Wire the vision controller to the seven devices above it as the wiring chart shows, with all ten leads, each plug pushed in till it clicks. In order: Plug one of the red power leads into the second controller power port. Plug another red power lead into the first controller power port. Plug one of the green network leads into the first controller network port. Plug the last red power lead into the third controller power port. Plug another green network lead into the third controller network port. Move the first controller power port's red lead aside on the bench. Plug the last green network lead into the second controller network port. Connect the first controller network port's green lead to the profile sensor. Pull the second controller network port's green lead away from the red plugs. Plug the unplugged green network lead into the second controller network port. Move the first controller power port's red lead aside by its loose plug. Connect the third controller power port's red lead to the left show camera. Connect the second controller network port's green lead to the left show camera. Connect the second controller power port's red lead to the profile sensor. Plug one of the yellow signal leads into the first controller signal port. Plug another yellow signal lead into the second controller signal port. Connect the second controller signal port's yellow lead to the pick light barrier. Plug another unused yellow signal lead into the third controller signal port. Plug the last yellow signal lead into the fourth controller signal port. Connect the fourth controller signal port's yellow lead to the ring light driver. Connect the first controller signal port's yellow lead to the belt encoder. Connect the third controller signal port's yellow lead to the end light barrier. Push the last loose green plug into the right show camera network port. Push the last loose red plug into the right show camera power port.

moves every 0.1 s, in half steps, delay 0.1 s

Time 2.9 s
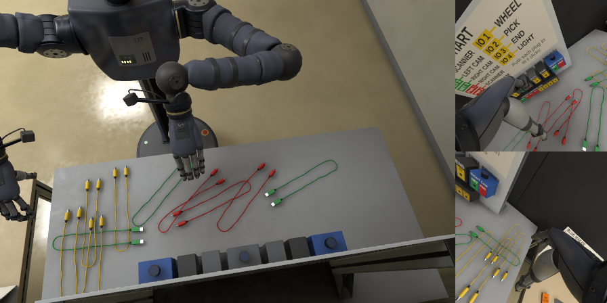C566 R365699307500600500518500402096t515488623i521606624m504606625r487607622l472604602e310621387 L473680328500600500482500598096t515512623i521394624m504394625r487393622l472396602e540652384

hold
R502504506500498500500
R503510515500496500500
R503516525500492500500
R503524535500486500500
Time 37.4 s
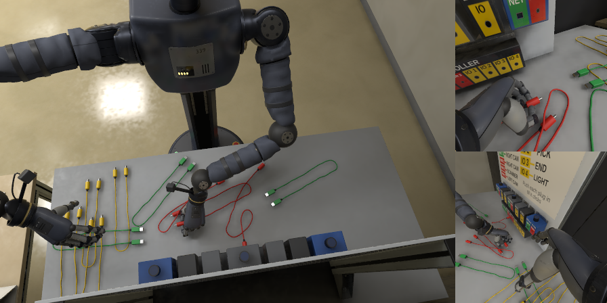C566 R405704292533588534572500431096t515488623i521606624m504606625r487607622l472604602e349638363 L460772300458590494487500599003t517466606i518441608m507456567r490460559l479460554e550713362

L500468500
L500488500m500500497l500499498
Lm500499498r499499499
hold
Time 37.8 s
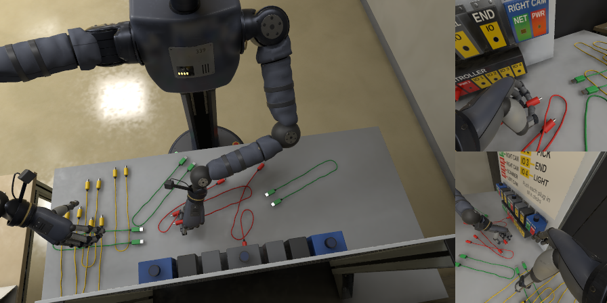C566 R405704292533588534572500431096t515488623i521606624m504606625r487607622l472604602e349638363 L460766300458590494487500599003t517466606i518441608m507456564r490459557l478459552e551712362

hold
Lr500498499l500499499
L504494499e505492494
L514482499503496500500e514488492
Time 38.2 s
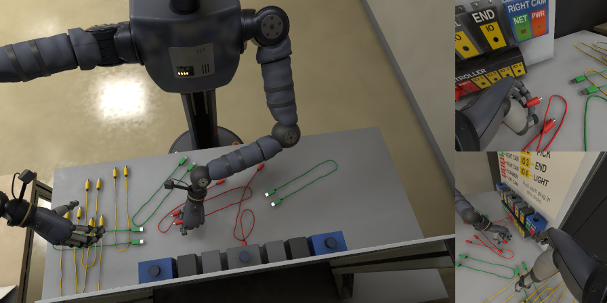C566 R405704292533588534572500431096t515488623i521606624m504606625r487607622l472604602e349638363 L460766300458590494487500599003t517466606i518441608m507455563r490457556l478458551e551712362

L525468497506488501500e519488496
L534458495510478503500e518490497
L536454496511470505500
L536454496512468506500
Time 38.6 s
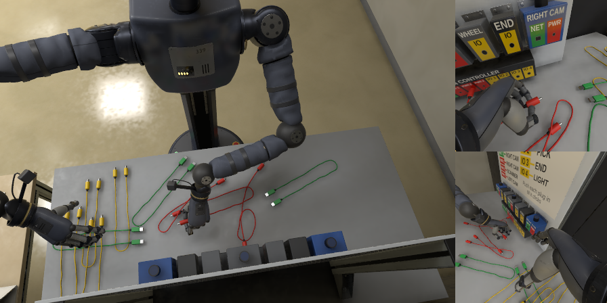C566 R405704292533588534572500431096t515488623i521606624m504606625r487607622l472604602e349638363 L466759299457590493475495597003t517466606i518441608m507455563r490457556l478458551e554709361

L538458494514466505500
L541460495512466506500
L545466494510466507500
L551472495511466509500e518494504
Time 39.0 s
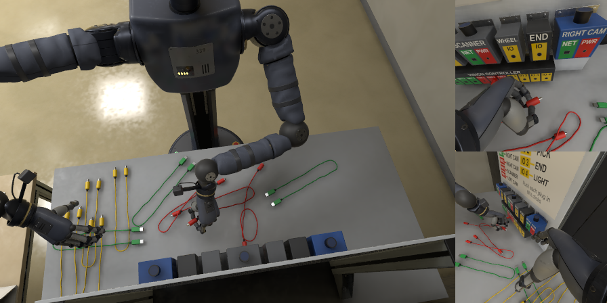C566 R405704292533588534572500431096t515488623i521606624m504606625r487607622l472604602e349638363 L476749298454588489449484584003t517466606i518441608m507455563r490457556l478458551e557709362

L552478494511466509500e521494505
L554484493510466510500e520500510
L557492493510466510500e521504515
L557496493508468511500e522504516
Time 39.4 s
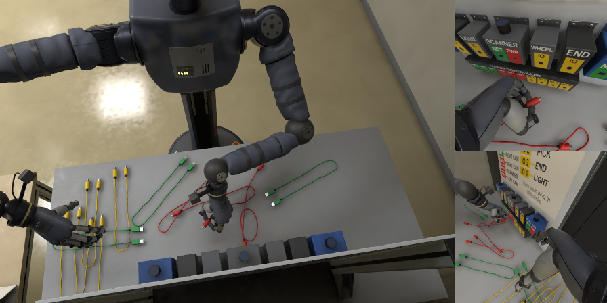C566 R405704292533588534572500431096t515488623i521606624m504606625r487607622l472604602e349638363 L488745296451585484431473566003t517466606i518441608m507455563r490457556l478458551e562709364

L558500495508468511500e521506519
L558504495507466512500e520506520
L558506495505466511500
L555510494504466512500
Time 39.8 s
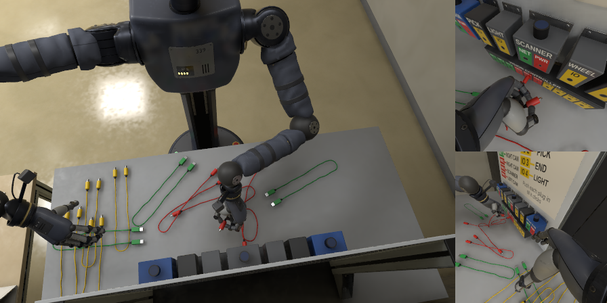C566 R405704292533588534572500431096t515488623i521606624m504606625r487607622l472604602e349638363 L499745294448582476420464548003t517466606i518441608m507455563r490457556l478458551e566710367

L555514494502466513500
L554520495502466513500
L551526495502466513500
L548532495501466514500e512512526
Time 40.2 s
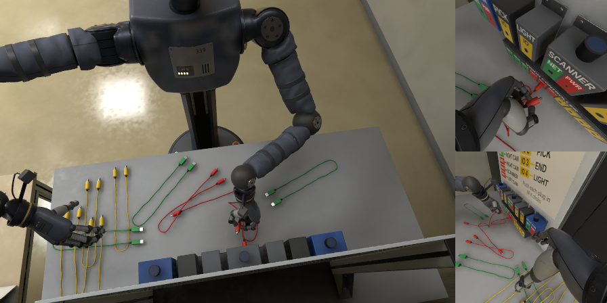C566 R405704292533588534572500431096t515488623i521606624m504606625r487607622l472604602e349638363 L511749293448578465415454525003t517466606i518441608m507455563r490457556l478458551e569712373

L545538497501466514500e509512526
L544542495499466513500e504516526
L537546490498470511500e497516522
L529552482499480508500e491514511
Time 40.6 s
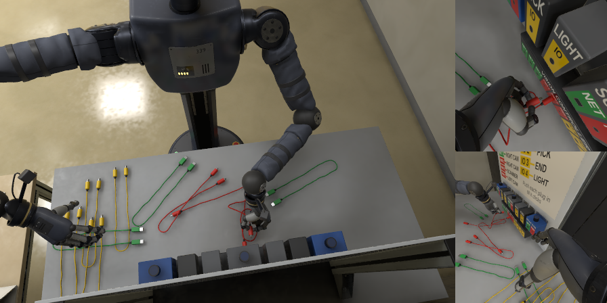C566 R405704292533588534572500431096t515488623i521606624m504606625r487607622l472604602e349638363 L521757291451572451416445503003t517466606i518441608m507455563r490457556l478458551e571715379

L519552479498490504500e488510504
L510540480498496501500e489506498
L505526486
L501510494
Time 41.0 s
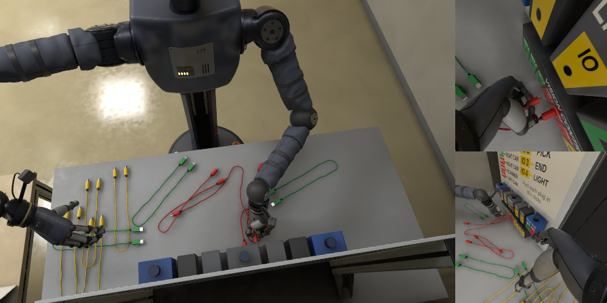C566 R405704292533588534572500431096t515488623i521606624m504606625r487607622l472604602e349639363 L525768286452570447418442498003t517466606i518441608m507455563r490457556l478458551e568718380

hold
hold
hold
L503500498
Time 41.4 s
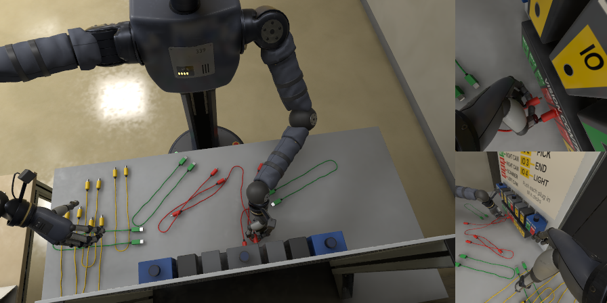C566 R405704292533588534572500431096t515488623i521606624m504606625r487607622l472604602e349639363 L525768286452570447418443498003t517466606i518441608m507455563r490457556l478458551e568718380

L504498495502498499500
L502498493
L501498492
L501500492
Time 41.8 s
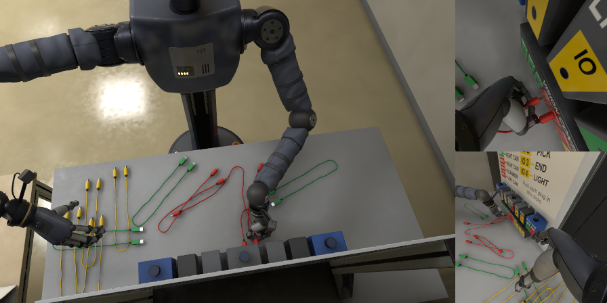C566 R405704292533588534572500431096t515488623i521606624m504606625r487607622l472604602e349638363 L526768285453571447418443497003t517466606i518441608m507455563r490457556l478458551e568718379

L501500492
L501500492
L501500492
L501500492
